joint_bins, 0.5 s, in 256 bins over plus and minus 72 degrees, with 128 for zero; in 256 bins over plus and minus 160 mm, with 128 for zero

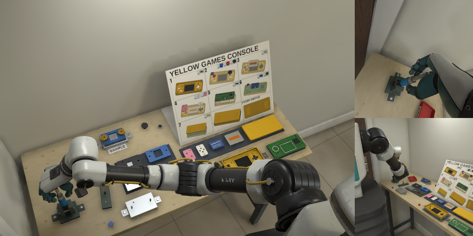R joints 29 31 86 31 -78 -2, 561 -429 935, -1 -1 -100, 100 0 -1, 26, tips 15 27 125, 24 67 125, 7 68 125, -10 40 63, -21 39 57. Torso joints 381. Base. Camera 361 111 1993, -16 -57 -80, -97 22 4

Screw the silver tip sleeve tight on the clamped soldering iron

157 131 85 167 103 34 70 128 128 128 128 128 128 128 128 128 128 129 130 128 128 129 128 128 128 128
